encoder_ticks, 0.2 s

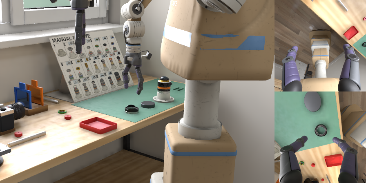R joints -22 100 -24 121 -44 -14 -5, 178 -496 100, 0 -1 -100, -51 86 -1, 73, tips 0 -45 146, 0 44 146. L joints 124 -13 -104 78 -74 36 -87, 347 -13 351, 0 0 -100, 0 -100 0, 126, tips 0 75 146, 0 -74 147. Torso joints 574. Base. Camera 260 1179 546, -6 -96 -26, -100 5 3
1794,3186,1775,3426,1548,1884,1990,73,0,-45,146,0,44,146,3455,1895,860,2939,1202,2458,1055,126,0,75,146,0,-74,147,574,0,0,2048

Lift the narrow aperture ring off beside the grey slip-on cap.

1876,3313,1614,3459,1671,1956,2083,73,0,-45,146,0,44,146,3455,1894,861,2940,1202,2457,1056,126,0,75,146,0,-74,147,574,0,0,2048
